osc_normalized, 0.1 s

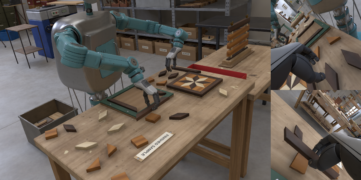R 503 -241 83, 0 0 -100, 95 -31 0, 21, tips 15 30 124, 21 66 125, 4 67 125. L 430 267 72, 0 0 -100, 26 96 0, 39, tips 15 -20 124, 21 -74 126, 4 -73 125. Base. Camera 964 -1191 687, -44 78 -43, 89 44 -12

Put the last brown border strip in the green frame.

[-0.079, 0.157, 0.000, 0.000, 0.000, 0.000, 0.87, 0.000, 0.000, 0.000, 0.000, 0.000, 0.000, 0.000, 0.000, 0.000, 0.051, 0.168, 0.000, 0.000, -0.003, 0.007, 0.19, 0.000, 0.000, 0.000, 0.000, 0.000, 0.000, 0.000, 0.000, 0.000, 0.000, 0.000, 0.000]
